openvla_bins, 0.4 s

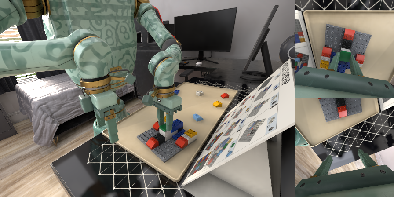R -114 87 398, 6 90 42, 60 30 -74, 80. L 63 95 514, 7 91 42, -60 -30 75, 31. Base. Camera 372, -7 -91 -42

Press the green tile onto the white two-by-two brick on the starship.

128 128 128 128 128 128 186 130 135 132 128 128 128 1 128 128 128
